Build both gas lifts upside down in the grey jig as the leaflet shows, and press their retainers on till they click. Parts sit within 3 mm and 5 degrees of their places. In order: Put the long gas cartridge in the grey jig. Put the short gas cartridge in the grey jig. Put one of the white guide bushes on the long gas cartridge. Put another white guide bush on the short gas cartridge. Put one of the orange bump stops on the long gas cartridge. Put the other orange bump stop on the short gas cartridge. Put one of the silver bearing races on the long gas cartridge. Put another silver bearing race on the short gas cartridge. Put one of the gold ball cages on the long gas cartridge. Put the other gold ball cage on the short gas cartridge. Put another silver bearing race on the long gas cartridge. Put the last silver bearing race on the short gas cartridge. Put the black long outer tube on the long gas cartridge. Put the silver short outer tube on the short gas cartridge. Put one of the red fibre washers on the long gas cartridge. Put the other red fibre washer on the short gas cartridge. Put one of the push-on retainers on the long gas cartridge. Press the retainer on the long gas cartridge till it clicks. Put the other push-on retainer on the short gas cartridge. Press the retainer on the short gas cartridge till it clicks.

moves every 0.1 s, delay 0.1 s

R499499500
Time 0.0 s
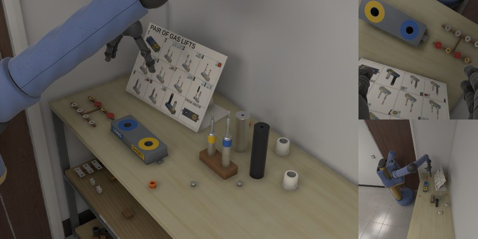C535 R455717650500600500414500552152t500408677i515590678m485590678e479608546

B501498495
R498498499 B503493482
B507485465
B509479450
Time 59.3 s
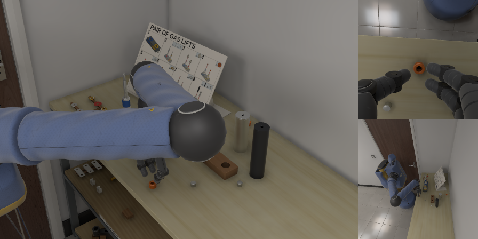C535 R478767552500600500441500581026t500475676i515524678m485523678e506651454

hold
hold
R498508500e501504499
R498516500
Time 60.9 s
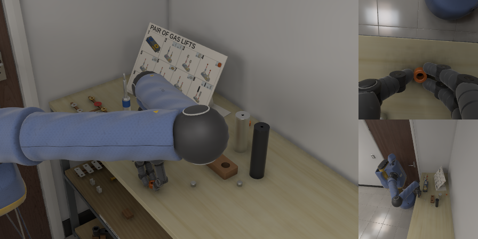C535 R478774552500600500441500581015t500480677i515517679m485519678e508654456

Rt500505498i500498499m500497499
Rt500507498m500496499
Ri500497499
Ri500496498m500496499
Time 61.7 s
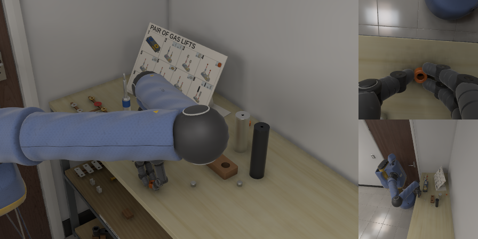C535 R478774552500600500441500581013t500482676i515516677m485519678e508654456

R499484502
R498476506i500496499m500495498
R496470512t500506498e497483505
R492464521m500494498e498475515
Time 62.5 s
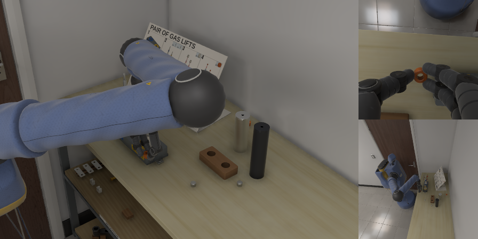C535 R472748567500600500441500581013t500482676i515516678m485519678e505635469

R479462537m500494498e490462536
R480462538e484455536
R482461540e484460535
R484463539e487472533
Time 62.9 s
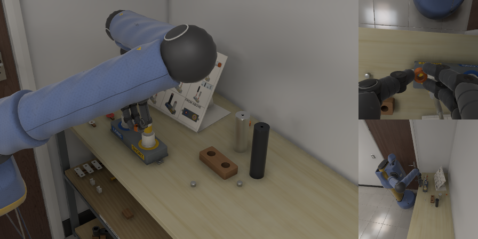C535 R464732583501600500441500581012t500483676i515516678m485519678e500618486

R486464541500500501500e489477533
R487464542e486476533
R488464543e476465532
R489465543e474465531
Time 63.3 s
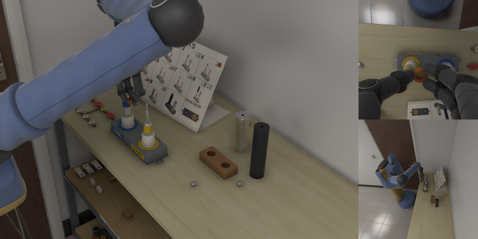C535 R459718601500600500441500581012t500483676i515516678m485519678e492605501

R489464543e478473532
R489468541e483483532
R489473539
R489485532
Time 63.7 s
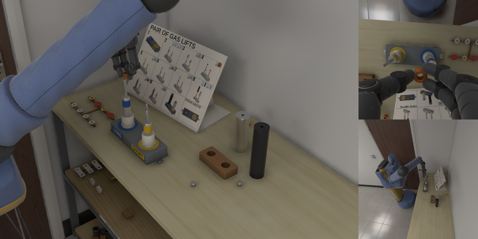C535 R455705618500600500441500581012t500483676i515516678m485519678e483595515

R491496524
R494507513
R497511506
R498509501
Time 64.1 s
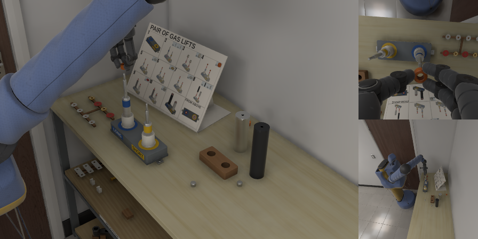C535 R452706625500600500441500581012t500483676i515516678m485519678e483596522

hold
hold
Rt500506498i500495498m500493498
hold
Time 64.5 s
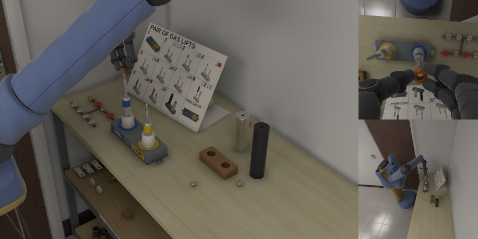C535 R452707625500600500441500581012t500483676i515516678m485519678e483596522

R498501500502500501500
R498503499503500501500
R498506498503500501500
R498509498502500501500e508508494
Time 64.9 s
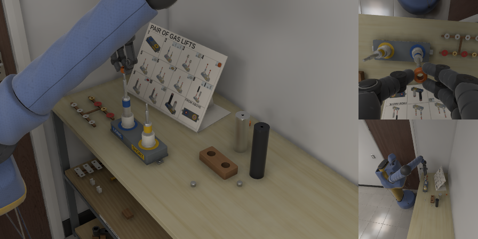C535 R452709625498600503441496581012t500482676i515516678m485519678e486599520

R498513500501500501500e507509499
R498515501e507509502
R498515500
R499513500
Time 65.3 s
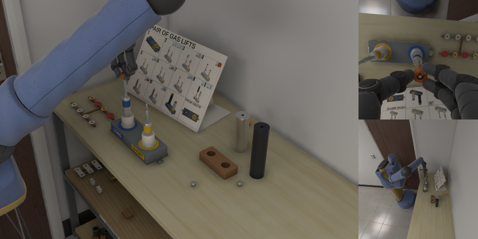C535 R452715625497600504441495581012t500482676i515516678m485519678e488601520

R499513499
R498515500
R498521500
R498526500e508514507
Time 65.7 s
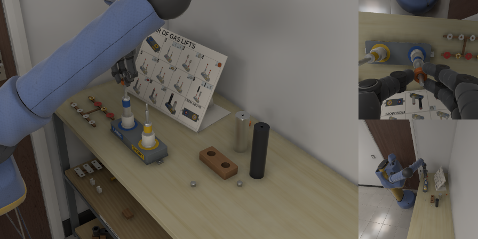C535 R452722625498600504441495581012t500482676i515516678m485519678e490606523

R498527500e508514507
R498523500e508514506
R499516500e507512504
R499510500e505508502
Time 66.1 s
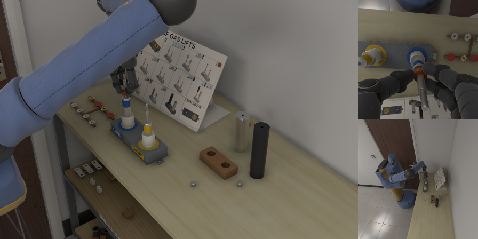C535 R452733625497600504441495581012t500482676i515516678m485518678e493610526

R498503500
hold
hold
hold
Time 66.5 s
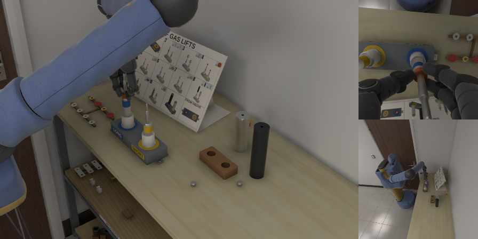C535 R452734624498600504441495581012t500482676i515516678m485518678e493611526

Rt500503499i500498499m500497499
Rt500501500i500499500m500499500
Rt500499500i500502500m500502500
Rt500497500i500503500m500503500
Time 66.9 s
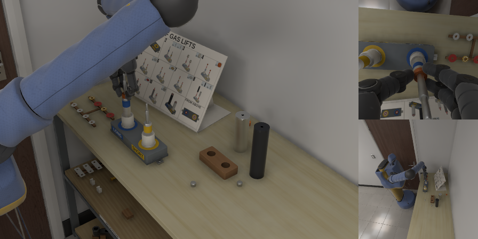C535 R452734624498600504441495581014t500481677i515517678m485520678e493611526

Rt500496500i500504500m500504500
Rt500494500i500507500m500506500
Rm500503500
hold
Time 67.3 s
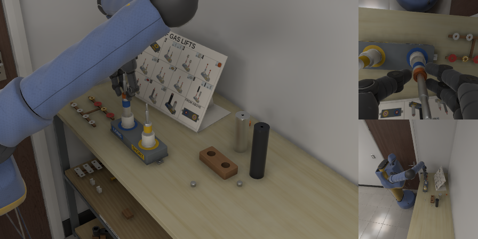C535 R452734624498600504441495581026t500475677i515523678m485525678e493611526

hold
hold
R499493500
R499481500
R499467500
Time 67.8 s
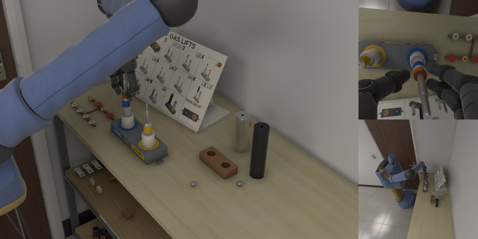C535 R452731625497600504441495581028t500474677i515524678m485525678e492610525

R498455500e488479486
R498454501e487477487
R499460501e488481489
R503470501m500499500
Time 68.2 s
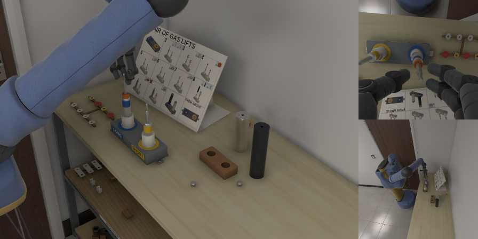C535 R452713625497600505441495581028t500474677i515525678m485525678e487600519

R510477502
R521484502500501500500
R535494500500502499500
R545503496500502499500e507506489
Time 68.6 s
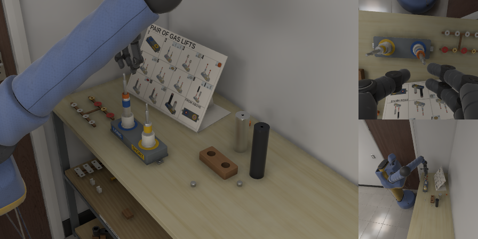C535 R461707625498600504442495582027t500475677i515525678m485524678e487599516

R549510493500502499500e509509489
R551514491500503498500e511512488
R551516490500504498500e512515489
R551516490500504498500e511515490
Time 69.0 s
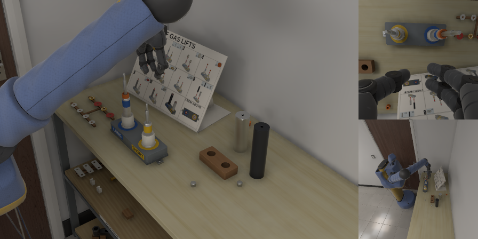C535 R483712621498600504446496584027t500475677i515525678m485524678e491603510

R551516490500503498500e511515492
R551516491500503498500e511515494
R551517493500504498500e510515498
R551519496499504498500e510516503
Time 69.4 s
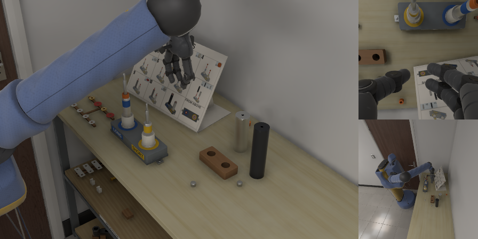C535 R505720617499600504450496586027t500475677i515525678m485524678e495609508

R550519500500504497500e509516509
R550520505500504497500e509516514
R550521509500503497500e509518519
R548521513500503498500e508519525
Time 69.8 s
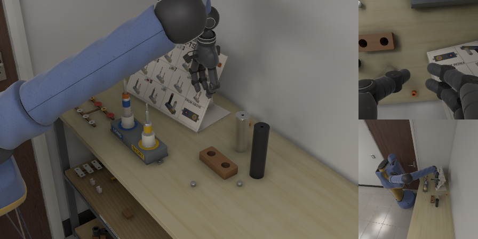C535 R526728619501600503454498589027t500475677i515525678m485524678e498615513

R547523516500504498500
R545523519500504497500e511531530
R544525520500503497500e513538531
R542528521500503498500e510537534
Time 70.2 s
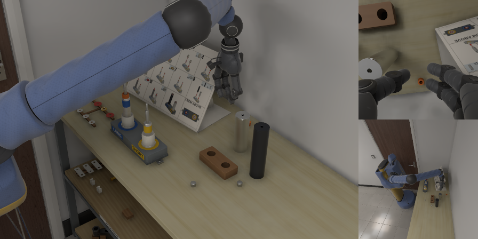C535 R546739625503600502459499591027t500475677i515525678m485524678e502626525

R540531522500503498500e506535538
R533535522500503497500e503533538
R525539522e505541534
R516538519501502498500e507543525
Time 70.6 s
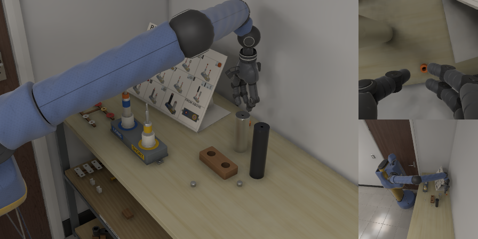C535 R561753634504600501462500593027t500475677i515525678m485524678e504640540

R505534514e506536517
R499525509501501498500
R496518506
R497510503
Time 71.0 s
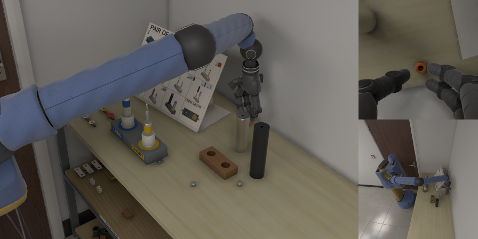C535 R563765638505600502464500593027t500475677i515525678m485524678e506650544

R498505501
hold
hold
R498498500
R498503500
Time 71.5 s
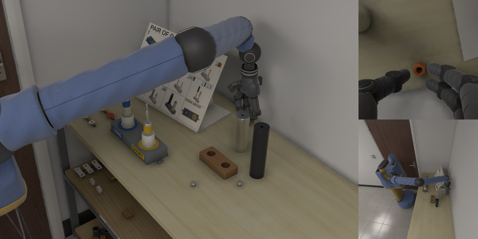C535 R563767638506600502464500593027t500475677i515525678m485524678e506651544

R499511500
R499516500
R499514500
R499508500
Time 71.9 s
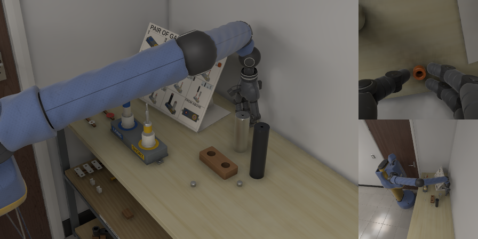C535 R563773638506600502464500593027t500475677i515525678m485524678e507654544

hold
hold
Rt500504500i500496500m500496500
Rt500505500m500495500
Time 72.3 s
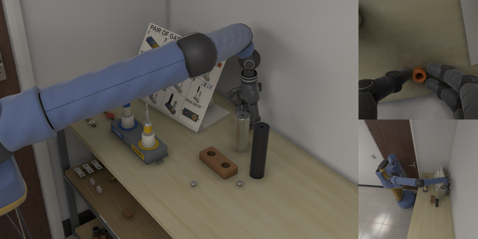C535 R563774638506600502464500593026t500475677i515524678m485523678e507655544

Rt500505500m500495500
Rt500505500i500496500m500495500
Rt500505500i500496500m500495500
Rt500499500i500496500m500500499
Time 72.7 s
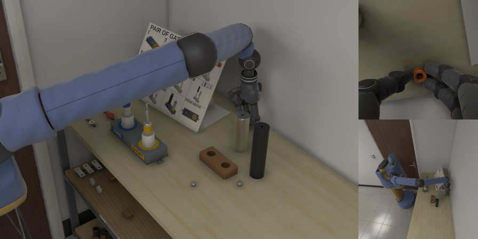C535 R563774638506600502464500593017t500480677i515519678m485519679e507655544

Ri500496500m500500499
Rt500504499i500499500m500497499
Rt500508498i500499499m500494499
Rt500511496i500497498m500492498
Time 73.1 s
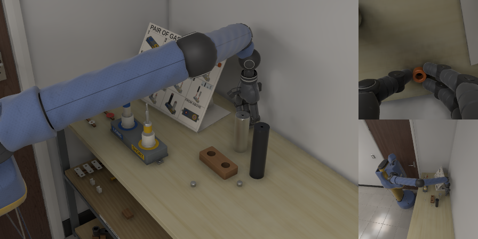C535 R563774638506600502464500593015t500480677i515518678m485519678e507655544

Rt500509497i500495498
hold
hold
R498491500
R497483499
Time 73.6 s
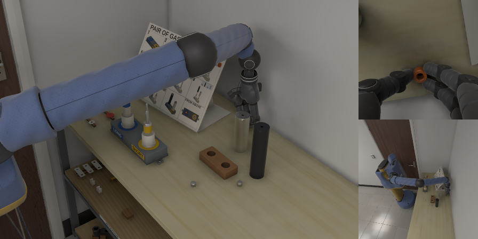C535 R563774638506600502464500593014t500482676i515518677m485518678e507655544

R495471496
R492465491500499500500e498481492
R483458485500498500500e498472481
R473457480500497500500
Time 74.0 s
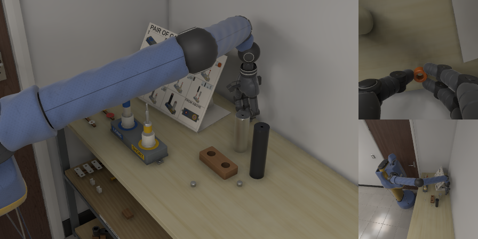C535 R561762636506600503463500593014t500482676i515518677m485518678e506645538

R466459476500496500500
R462465474499496501500
R458469473499496501500e499479466
R456471473499496501500e498480466
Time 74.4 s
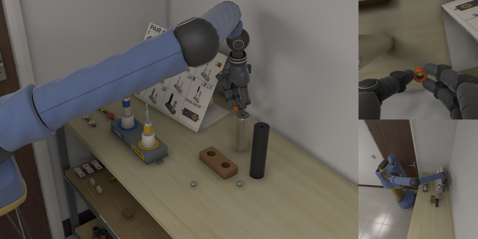C535 R547747626507600503458500591014t500482676i515518677m485518678e506634521

R454472474499496501500e497482467
R453474476499496501500e497486470
R452476477499496501500e496487472
R451477479499496502500e495487474
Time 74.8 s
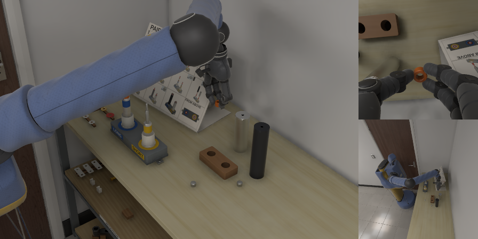C535 R529736615507600503453500588014t500482676i515518677m485518678e504626506

R449477481499496502500e493484478
R448477483499496501500e487474482
R447477484499496501500e485472486
R447478485499496501500e488479485
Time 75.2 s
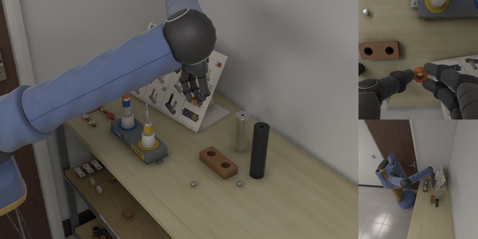C535 R508727607506600504448500585014t500482676i515518677m485518678e499615498

R447479485500496501500e492487485
R447480484499496501500e493489486
R448482484499497502500e493490488
R452485486499497502500e494491490
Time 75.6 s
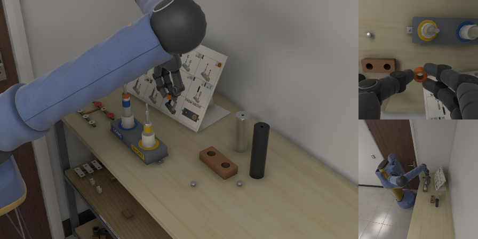C535 R487719600506600504443500582014t500482676i515518677m485518678e495609492

R462492489e496495493
R474499493
R485507497500499501500
R493511500
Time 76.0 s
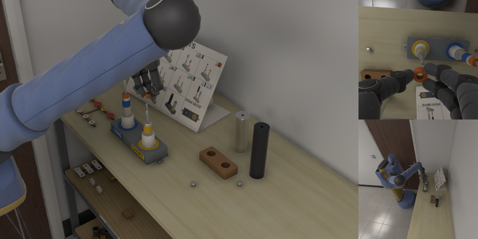C535 R473717596505600504442500581014t500482676i515518677m485518678e494608490

R498509500
hold
hold
hold
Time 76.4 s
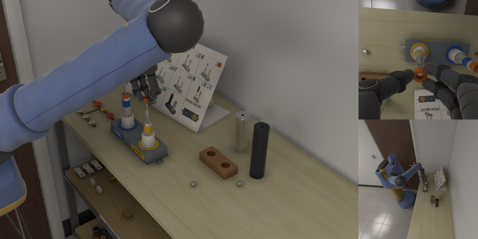C535 R473720596505600504441500581014t500482676i515518677m485518678e495609491

R498500500
R498503501502500500500
R498507501
R498510500
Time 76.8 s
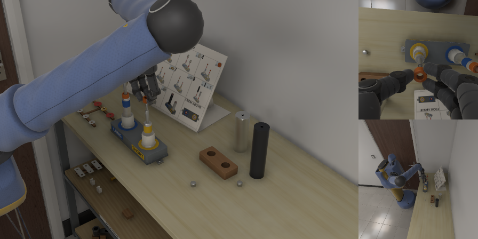C535 R472721596505600505441498581014t500482676i515518677m485518678e496611490

R498513500
R498515500
R499514500e505507501
R499513500
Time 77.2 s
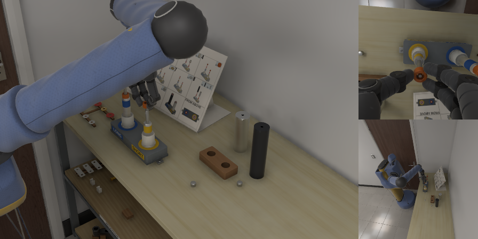C535 R472727596505600506441498581014t500482676i515518677m485518678e498614491

R498514500
R498518500
R499521500
R498522500
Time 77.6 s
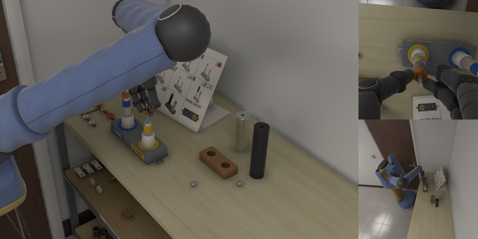C535 R472734596505600506441498581014t500482676i515518677m485518678e500617494

R498517500
R498511500e503506501
hold
hold
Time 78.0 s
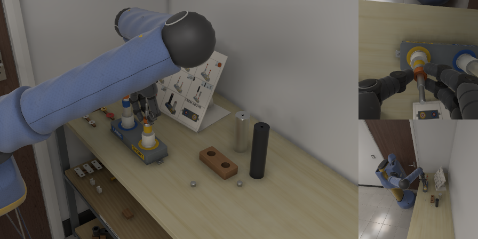C535 R472741596505600506441498581014t500482676i515518677m485518678e501620495

hold
hold
Rt500503499i500499500m500496499
Rt500485506i500516505m500511503
Rt500458508i500544507m500539507
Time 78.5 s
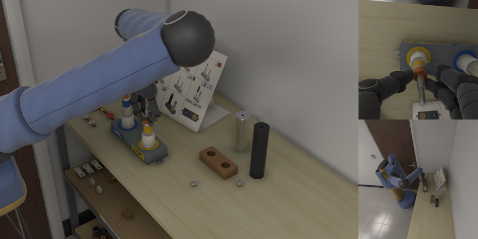C535 R472741596505600506441498581019t500479678i515521679m485520679e501620495

Rt500441503i500561502m500555504
Rt500449496i500546497m500549498
Rt500468493i500528494
Rt500483495i500517495m500522494
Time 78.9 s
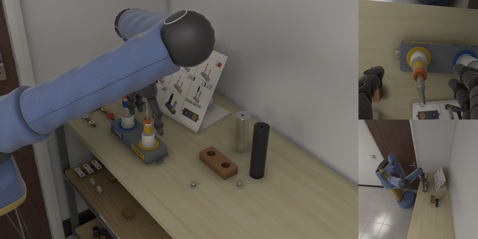C535 R472741596505600506441498581139t500417680i515580681m485576682e501620495

hold
Rt500495498
R499493500t500496499
R499481500t500498499
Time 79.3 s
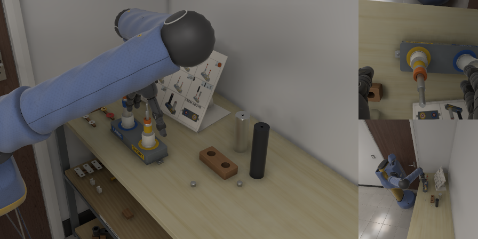C535 R472740596505600506441498581152t500407677i515590678m485590678e501619495

R499468501
R498459501t500501500e490482488
R498459500t500509500i500492500m500492500e488481488
R497464500t500513500i500488500m500488500e490484490
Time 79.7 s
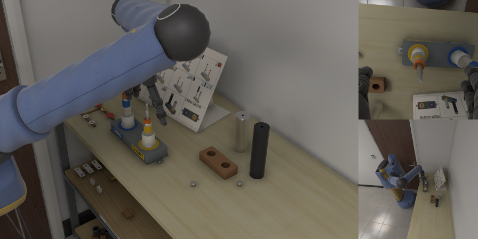C535 R472726596505600506441498581152t500410677i515588678m485588679e497612491

R494472500i500489500m500489500
R490479502t500508499i500490499m500490499
R482490504t500507499i500489499m500490499
R471500506t500507500i500489500m500490500
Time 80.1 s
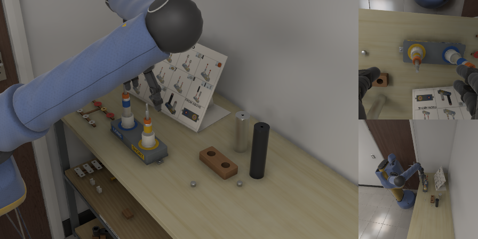C535 R468717597505600506441498581126t500424677i515572678m485572678e494608490

R462510506499500500500t500507500i500488500m500488500e499497522
R455518505t500507500i500487500m500488500e500499527
R453522503499500501500t500508500i500488500m500489500e502503529
R453524501499500502500t500508500i500488500m500488500e503506530
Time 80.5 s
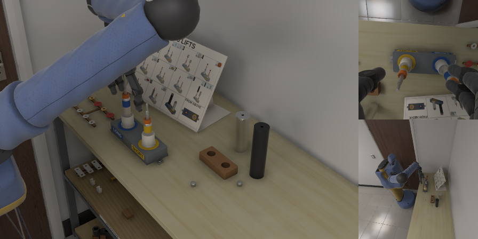C535 R452724599505600505441499581103t500432677i515557678m485558678e493606502

R454526503499500502500t500509500i500488498m500488500e502507535
R456528507499500502500t500509500i500488493m500488495e501509541
R460529515t500509500i500488488m500488489e501512547
R465530522499500502500t500509500i500487485m500487483e500516552
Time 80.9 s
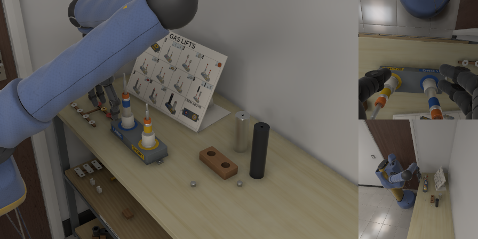C535 R434736602504600503441500581076t500443677i515541671m485542673e492608521

R472530529t500510499i500489489m500489487e499519553
R479530535499500501500t500512491i500490494m500490493e498520552
R484529539t500512486i500491498m500490498e496522550
R487528542500500501500t500512484i500494499m500489499e495524547
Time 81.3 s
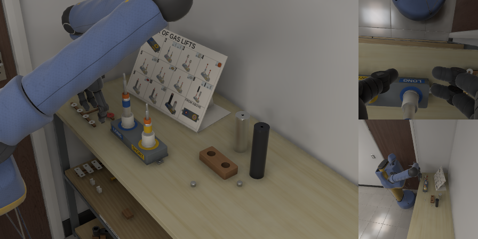C535 R425749616502600501441500581047t500458669i515528660m485529660e490615545

R488528542500500501500t500511490i500495500m500495500e495524544
R489528542500500501500t500508495i500495500m500496500e493524542
R488528539t500506499e492525540
R486527534t500505500m500498500e491524537
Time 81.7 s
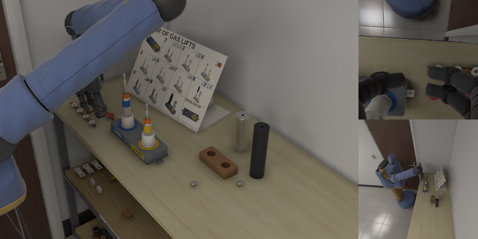C535 R420761633500600500441501581029t500470658i515522660m485522660e486625564

R486523524501500500500t500506500e493520529
R489518514t500503500e496517519
R494514506t500505498i500496498m500496498e500512509
R497513502t500501500i500499500m500499500
